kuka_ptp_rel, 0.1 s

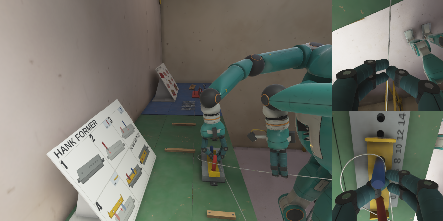R joints 103 1 -101 38 -59 72 46, 489 128 52, -12 7 -99, -99 -11 12, 0, tips 0 -6 144, 12 5 144, -12 6 144. L joints 75 78 -74 128 -88 86 -47, 310 271 99, -18 9 -98, -40 -92 -1, 0, tips 0 6 144, 12 -6 144, -12 -6 144. Torso joints 477. Base. Camera 572 841 494, 14 -93 -33, -99 -13 -3

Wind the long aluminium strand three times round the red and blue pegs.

R: PTP_REL {A1 0.06, A2 0.54, A3 0.13, A4 1.17, A5 -0.26, A6 -0.55, A7 -1.02}
L: PTP_REL {A1 -0.02, A2 -0.03, A3 0.00, A4 0.19, A5 -0.10, A6 -0.06, A7 0.39}
